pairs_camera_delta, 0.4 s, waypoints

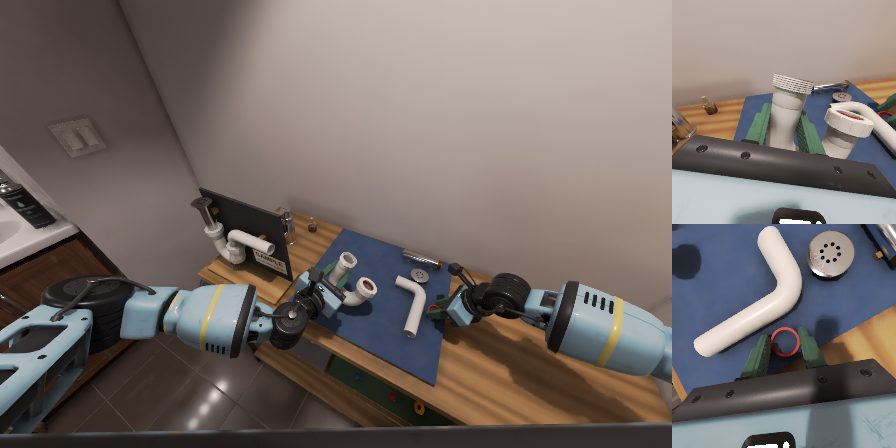R 285 243 638, -34 45 82, 72 -43 54, 39. L 13 125 606, 53 -37 76, 76 60 -24, 35. Base. Camera 1447, 0 -77 -64

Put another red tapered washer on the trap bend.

R: position x=-19 y=-51 z=-38 rotation rx=-1.2 ry=-1.1 rz=+4.0 grip=-5 | L: position x=+0 y=+0 z=-1 grip=-10 | base forward=+0 left=+0 turn_left=+0.0
